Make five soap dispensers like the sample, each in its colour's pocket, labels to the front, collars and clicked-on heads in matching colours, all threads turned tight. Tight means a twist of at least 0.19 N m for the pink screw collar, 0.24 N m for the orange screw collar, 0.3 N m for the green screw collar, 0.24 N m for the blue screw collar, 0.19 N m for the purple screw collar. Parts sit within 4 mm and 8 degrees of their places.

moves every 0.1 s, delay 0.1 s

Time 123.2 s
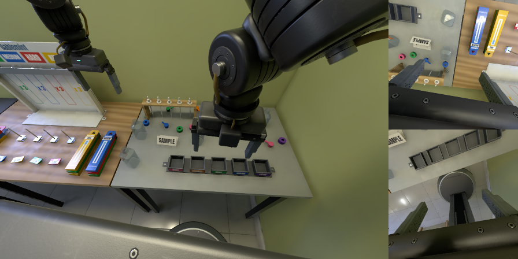C551 R517578294500600500599500485110e578494298 L421578355500600500401500515110e386501305 E509551

hold
R500497500 L500497500
R500491500e500491500 L500491500e500491500
R500483500e500482500 L500483500e500482500
R500475499e500475500 L500474499e500475500
R500470499e501472498 L500469499e501473499
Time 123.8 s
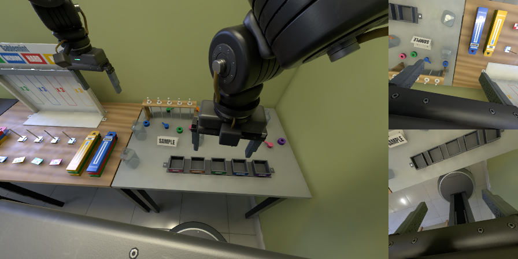C551 R517577294500600500599500485110e578494298 L421578355500600500401500515110e386500305 E509551

R500470499e501473498 L500470499e501474499
R500474500e500476499 L501475500e501476500
R500478500e500478501 L501478500e500477500
R500478501e500477500 L500478501e500477500
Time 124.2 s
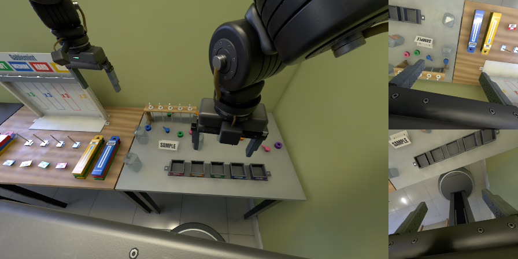C551 R517576294500600500599500485110e578493297 L421576355500600500401500515110e386500305 E509551

R500478500e500477501 L500478500e500477500
R500482500e499480503 L500482500e499480502
Re499488504 Le498488502
hold
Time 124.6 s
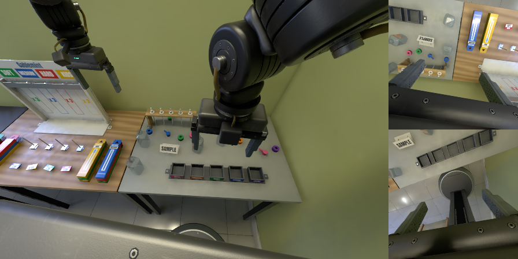C551 R517576294500600500599500485110e578493298 L421577355500600500401500515110e386500305 E509551

hold
hold
hold
hold
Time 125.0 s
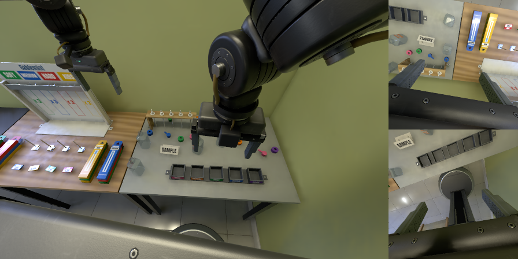C551 R517578294500600500599500485110e578494298 L421579355500600500401500515110e386501305 E509551

R492501496494503502500 L502509501
R482504494486508505500 L503523504500499500468
R469508491474514508500 L505546508500498500500
R460509491464519510500 L507564513e502531523
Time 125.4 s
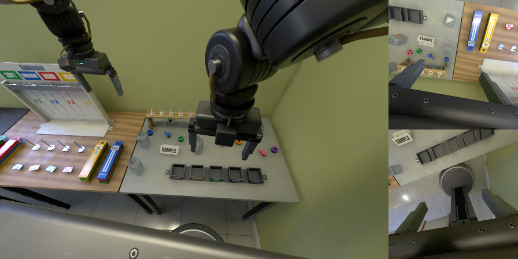C551 R514578293497600493598501481110e577497301 L422582356500600500401500515106e386503308 E509551

R457508491457521510500 L509576514500497500500e504541528
R460506492455521509500 L510579515500497500500e505549530
R466505492455520507500 L510578514500497500500e504558529
R469504492453518505500 L510578513500497500500e508561528
